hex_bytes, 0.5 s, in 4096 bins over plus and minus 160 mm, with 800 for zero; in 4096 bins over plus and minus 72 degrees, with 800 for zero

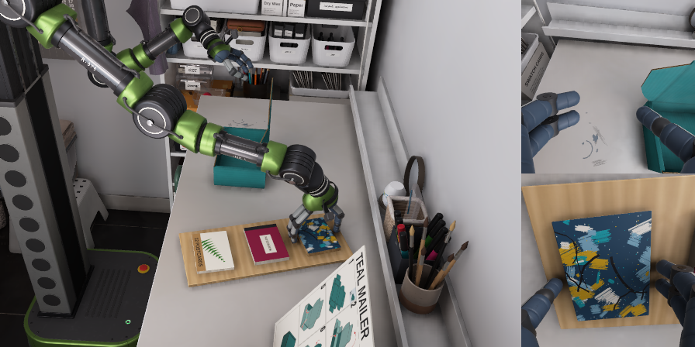R 184 900 978, 0 100 0, -96 0 -28, 105, tips 0 -61 145, 12 61 146, -12 61 147. L -10 719 1527, 78 62 -7, -8 0 -100, 60, tips 0 39 138, 12 -38 139, -12 -38 138. Base. Camera 923, 3 59 81, 100 -5 0

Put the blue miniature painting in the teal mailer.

7F87F88068008008005D58008AC80080076680180075D7FC7FE7FC7FC80080080086C800800800800800800800800800800800800
